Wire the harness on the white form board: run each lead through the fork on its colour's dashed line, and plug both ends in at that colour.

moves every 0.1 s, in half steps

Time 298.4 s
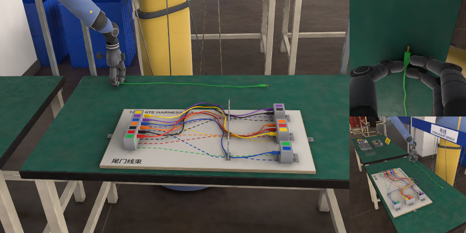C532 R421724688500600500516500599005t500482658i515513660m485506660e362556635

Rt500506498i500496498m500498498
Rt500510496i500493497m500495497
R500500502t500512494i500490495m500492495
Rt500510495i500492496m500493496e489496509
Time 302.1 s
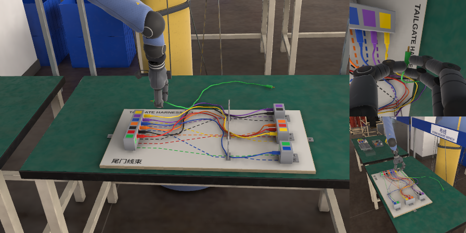C532 R477703601500597525509475596000t500486659i515512661m485504660e391560611

R490504401506498501500
R490504401504498501500t500510494i500490495m500492495e549506474
R489502399504498501500t500512493i500489494m500491495e557502471
R489502399504498501500t500514492i500487493m500490494e561508472
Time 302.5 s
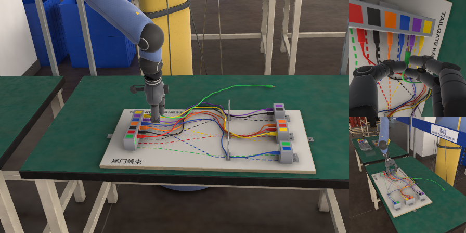C532 R474704579500595531508469595000t500486659i515511661m485504660e401561606

R489504399504498500500t500512493i500489494m500491495e567516471
R488504401504498500500t500514492i500487493m500490494e579518468
R485508413504498501500t500513492
R487514429502498502500t500514491
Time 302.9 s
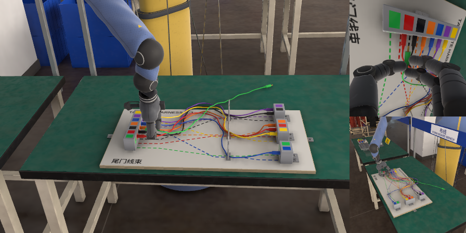C532 R470706555500593536506464593000t500486659i515511661m485504660e416564600

R486524455t500516490i500486492m500488492
R485528478t500517489i500484491m500487491
R489524493i500485492m500487492
R494516499t500515491i500486493m500488493
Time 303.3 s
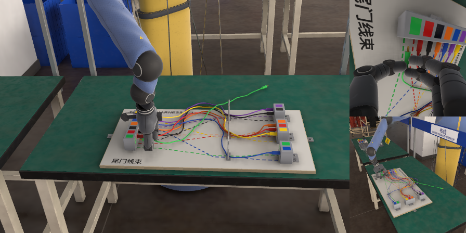C532 R468712549500593536506464593000t500487659i515511661m485503660e424568598

R496506500t500512493i500489494m500491495
Rt500509495i500491496m500494496
Rt500508495i500492496
Rm500494496
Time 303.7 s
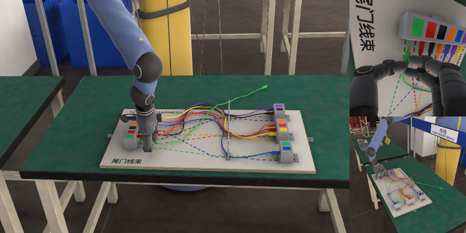C532 R468713549500593536506464593000t500486659i515511661m485503660e424569598

hold
hold
hold
R501494506
hold
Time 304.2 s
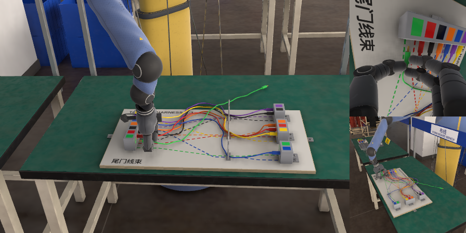C532 R468713549500593536506464593000t500486659i515511661m485503660e424569598

hold
hold
R493498505502502502500t500510494i500490495m500492496
R485498506502504504500
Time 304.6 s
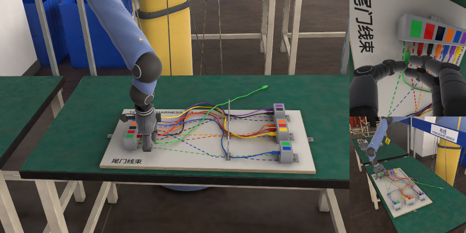C532 R467713550499593536507464593000t500486659i515511661m485503660e424569598

R483498506
R483496506t500511494
R483496506
R483496506
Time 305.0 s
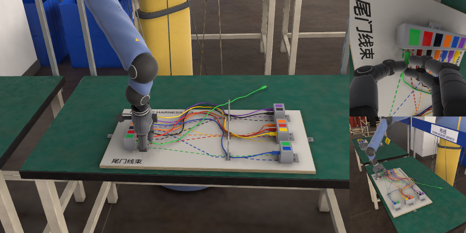C532 R464713550499593537508463593000t500486660i515511661m485503661e422569599

R485496506t500513492i500488493m500491494
Rt500515491i500487493m500489493
Rt500516489i500485491m500488492
Rt500517489
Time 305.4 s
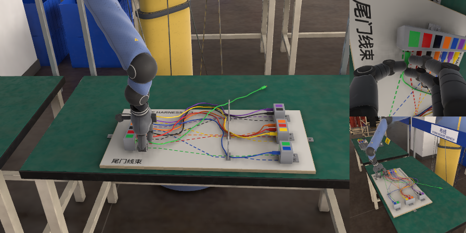C532 R463713550499593537508463593000t500486659i515511661m485503660e421569599

R490498503m500487491
R484498504t500518488i500485491
R478498505i500484491
R467500506
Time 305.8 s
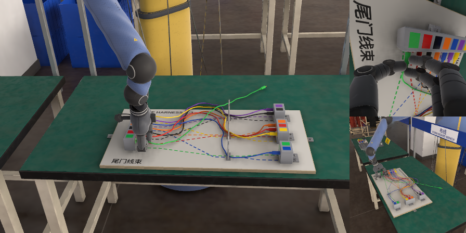C532 R462713550499593537508463593000t500486659i515511661m485503660e421569599

R457500507t500519487i500483490m500486490
R462500505
hold
Rt500520486i500482489m500485490
